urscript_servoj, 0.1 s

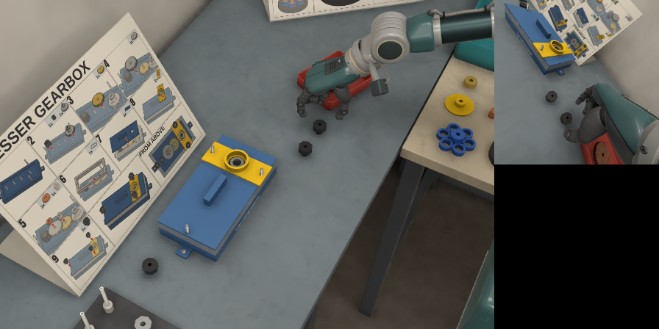R joints 94 86 -112 108 87 -35 -5, 481 -355 60, 0 0 -100, 91 42 0, 38, tips 15 10 125, 15 82 125, 7 43 74, -10 40 66, -21 40 59. Torso joints 708. Base. Camera 171 486 1043, 30 -53 -79, -87 -50 0
servoj([1.6425, 1.5085, -1.9599, 1.8768, 1.5226, -0.6191, -0.0837])
rq_move(155)
set_thumb([0.015, 0.010, 0.125])
set_index([0.015, 0.082, 0.125])
set_middle([0.007, 0.043, 0.074])
set_ring([-0.010, 0.040, 0.066])
set_little([-0.021, 0.040, 0.059])
set_torso([0.708])
set_base([0.000, 0.000, 0.0000])

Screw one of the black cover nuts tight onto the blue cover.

servoj([1.6145, 1.4961, -1.9729, 1.8621, 1.5143, -0.5790, -0.0879])
set_index([0.015, 0.083, 0.125])
set_middle([0.007, 0.043, 0.075])
set_little([-0.021, 0.039, 0.060])
set_base([0.000, 0.000, 0.0005])
